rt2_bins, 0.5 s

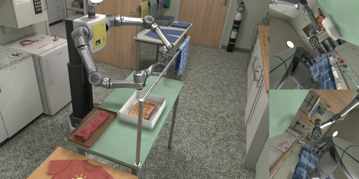R 776 -133 1053, 91 41 0, -41 90 12, 59, tips 12 13 134, 25 88 136, 6 88 135, -12 89 131. L 775 126 1055, 91 -42 4, 42 89 -21, 60, tips 12 -13 134, 25 -89 135, 7 -89 135, -12 -89 131. Base. Camera 1165 -1733 1847, -31 80 -51, 92 39 4

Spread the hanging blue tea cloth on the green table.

0 130 128 129 123 120 130 109 128 128 128 128 128 128 128 128 128 128 128 128 130 128 129 132 120 126 108 128 128 128 128 128 128 128 128 128 128 128 128 128 128 128
